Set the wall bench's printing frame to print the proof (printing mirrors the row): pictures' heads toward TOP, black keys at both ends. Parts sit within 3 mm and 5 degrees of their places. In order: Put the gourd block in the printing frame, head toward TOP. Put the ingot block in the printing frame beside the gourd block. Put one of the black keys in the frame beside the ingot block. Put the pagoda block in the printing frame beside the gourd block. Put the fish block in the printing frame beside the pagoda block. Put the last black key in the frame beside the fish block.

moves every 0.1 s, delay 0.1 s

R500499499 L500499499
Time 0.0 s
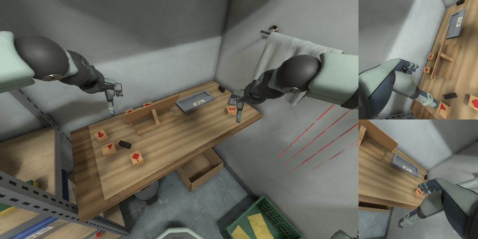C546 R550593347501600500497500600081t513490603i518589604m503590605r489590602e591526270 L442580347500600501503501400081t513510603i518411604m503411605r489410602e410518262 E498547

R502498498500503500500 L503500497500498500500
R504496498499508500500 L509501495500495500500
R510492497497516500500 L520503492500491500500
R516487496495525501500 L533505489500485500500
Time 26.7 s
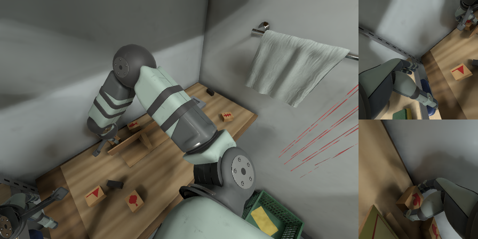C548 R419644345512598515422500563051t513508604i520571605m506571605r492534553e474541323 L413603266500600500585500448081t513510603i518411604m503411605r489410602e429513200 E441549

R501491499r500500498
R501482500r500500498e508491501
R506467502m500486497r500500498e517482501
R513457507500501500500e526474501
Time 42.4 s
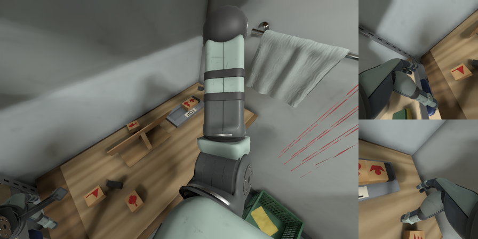C548 R548630396494600502540500591072t512497605i520582605m505582605r492534555e520526333 L412603266500600500585500448081t513510603i518411604m503411605r489410602e428513199 E441549

R527500477508538512500e497497498
R526501477509538510500e491501501
R525501477510537509500e489503502
R522501479511533507500
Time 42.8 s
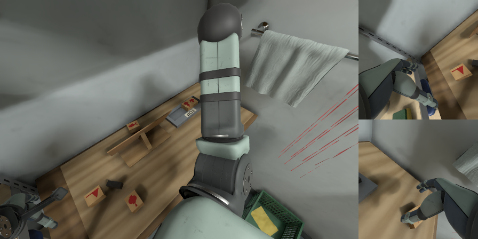C548 R559630387485596523584500555072t512497605i520582605m505582605r492534555e517526332 L412604266500600500585500448081t513510603i518411604m503411605r489410602e428513200 E441549

R519501482510529505500
R514500487507521503500
R509500491504512502500
R504500496502506501500
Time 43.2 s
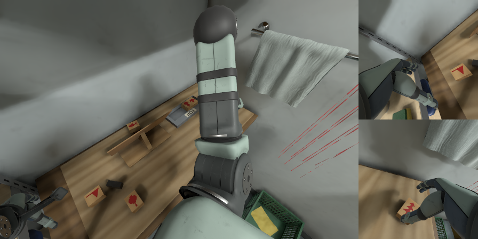C548 R565630382490592537596500527072t512497605i520582605m505582605r492534555e517527333 L412604266500600500585500448081t513510603i518411604m503411605r489410602e428513200 E441549

hold
hold
hold
R499506497
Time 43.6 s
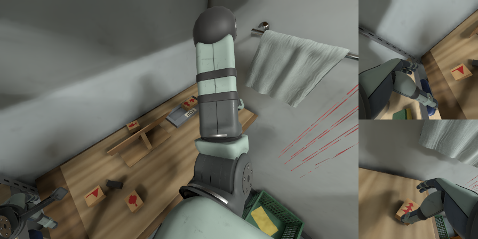C548 R565631381491592538597500524072t512497605i520582605m505582605r492534555e516527333 L412604266500600500585500448081t513510603i518411604m503411605r489410602e428513199 E441549

R499514497500501500500
R500522497
R500527497500501500500
R500524498
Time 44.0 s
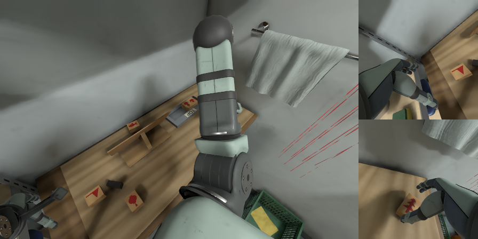C548 R565640380491592538597500522072t512497605i520582605m505582605r492534555e517534339 L412604266500600500585500448081t513510603i518411604m503411605r489410602e428513200 E441549

R500516498
R500508498
hold
hold
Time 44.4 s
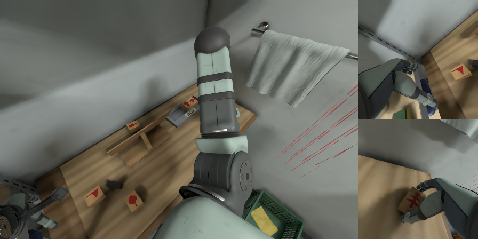C548 R565645380491592538598500522072t512497605i520582605m505582605r492534555e518538341 L412604266500600500585500448081t513510603i518411604m503411605r489410602e428513199 E441549

hold
Rt500501500i500498500m500499500
R500499499t500505500i500495500m500495500
hold
Rt500504500i500495500m500495500
Rt500504500i500495500m500495500
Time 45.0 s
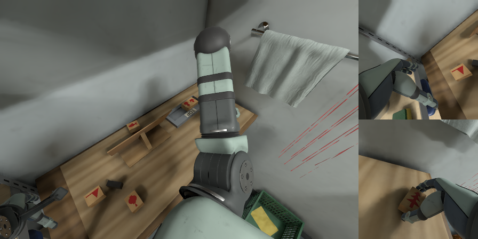C548 R565644380491592538597500522063t512502605i520577605m505577605r492534555e518538341 L412604266500600500585500448081t513510603i518411604m503411605r489410602e428513199 E441549

Rt500504500i500495500m500495500
Rt500504500i500495500m500495500
Rt500504500i500495500m500495500
Rt500499500i500499500m500495500
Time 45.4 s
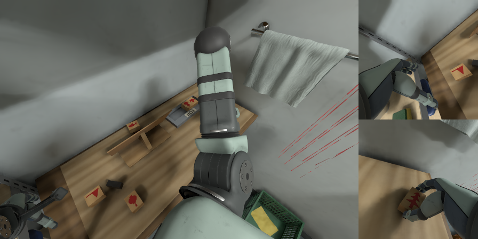C548 R565644380491592538597500522054t512505605i520572605m505572606r492534555e518538341 L412604266500600500585500448081t513510603i518411604m503411605r489410602e428513199 E441549

Rt500505500i500498500m500498499
Rt501517499i500494500m500494499r500501498
Rt502527497i499489499m500490498r500500497
R500498499t502527496i499487499m500488498
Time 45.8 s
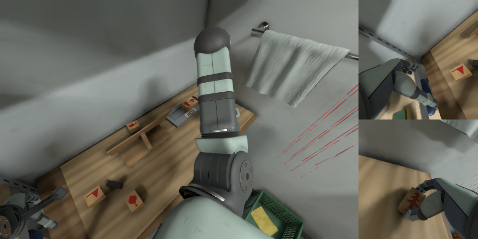C548 R565644380491592538597500522051t513507605i520571605m505571605r492534554e518538341 L412604266500600500585500448081t513510603i518411604m503411605r489410602e428513199 E441549

R501491499t502527495i499485498m500486497r500500498
R500482498r500500498
R495469499500502500500t501526495r500500498
R488460500500506500500r500500498
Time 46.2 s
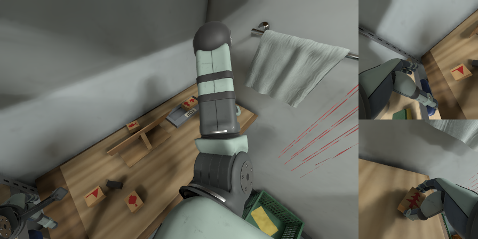C548 R565639380492592538598500522051t513507605i520570605m505570605r492534551e517535339 L412604265500600500585500448081t513510603i518411604m503411605r489410602e428513199 E441549

R471470504500514500500
R453487508500521500500r500501498
R445498511500525500500
R443502511499526500500
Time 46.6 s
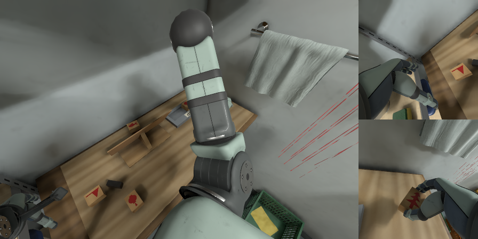C548 R547629385503592539600500493051t512507604i520570605m505570605r492535549e500529331 L412604266500600500585500448081t513510603i518411604m503411605r489410602e428513200 E441549

R444503510499526500500r500501498
R445502509500526500500
R444502509500526500500
R445502509499525500500
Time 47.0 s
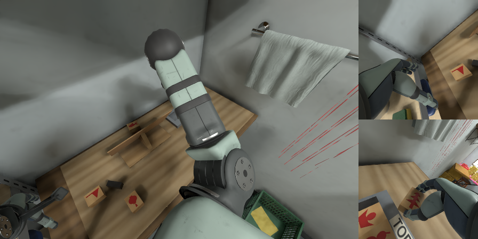C548 R526630389517592536591499459051t512507604i520570605m505570605r492536547e490536332 L413604266500600500585500448081t513510603i518411604m503411605r489410602e429513199 E441549

R450502508499523500500
R459502507499519501500
R472501504500513501500
R484499502500508500500
